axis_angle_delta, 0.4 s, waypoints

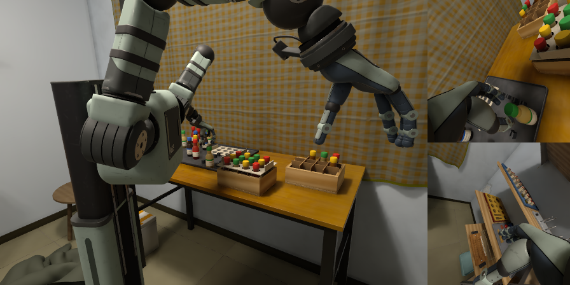R 470 -306 379, 0 0 -100, 100 0 0, 81, tips 13 -10 103, 18 89 104, 3 90 105, -11 90 102. L 149 540 142, 1 0 -100, -82 -57 -1, 34, tips 13 -16 105, 20 -63 106, 5 -63 105, -9 -34 55. Base. Camera 310 -656 472, -11 96 -27, 99 10 -4

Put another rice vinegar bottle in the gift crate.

right position: 0.0 0.0 0.0; rotation: 0.67 -0.74 -0.02 0.1
left position: 0.4 0.4 -2.1; rotation: 0.29 0.96 0.00 0.5; gripper: 3.3; thumb: 0.0 -0.1 0.0; index: -0.1 0.1 0.0; middle: 0.0 0.0 0.0; ring: 0.0 0.0 -0.1
base: 0.0 0.0 0.0
